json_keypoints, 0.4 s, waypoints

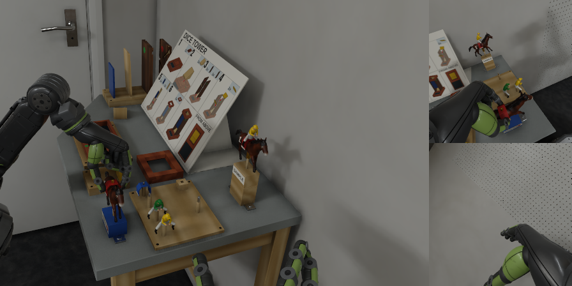R 414 26 309, 23 96 14, 90 -26 34, 96, tips 15 -12 123, 21 106 124, 4 106 125, -13 107 122, -28 104 102. L 238 428 114, 7 -35 -93, -96 -29 4, 16, tips 15 -26 124, 15 -67 126, 7 -45 62, -10 -42 56, -22 -42 51. Camera 291 -293 655, 18 84 -51, 98 -15 10
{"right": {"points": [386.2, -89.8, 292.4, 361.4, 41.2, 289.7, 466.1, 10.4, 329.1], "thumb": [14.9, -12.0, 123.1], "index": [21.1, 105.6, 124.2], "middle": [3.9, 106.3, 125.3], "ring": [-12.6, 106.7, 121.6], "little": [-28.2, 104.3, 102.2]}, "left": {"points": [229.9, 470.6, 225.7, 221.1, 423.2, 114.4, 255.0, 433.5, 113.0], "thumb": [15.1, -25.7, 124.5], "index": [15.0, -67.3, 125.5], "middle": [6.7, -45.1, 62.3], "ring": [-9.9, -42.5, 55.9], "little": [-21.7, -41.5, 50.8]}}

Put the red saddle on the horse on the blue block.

{"right": {"points": [386.1, -89.6, 292.3, 361.3, 41.3, 289.7, 466.0, 10.6, 329.1]}, "left": {"points": [229.8, 470.6, 223.4, 221.1, 423.2, 112.1, 254.9, 433.4, 110.8], "thumb": [15.2, -24.7, 124.5], "index": [15.0, -68.5, 125.6], "middle": [6.8, -44.3, 62.8], "ring": [-10.4, -42.0, 56.5], "little": [-21.4, -41.5, 50.7]}}
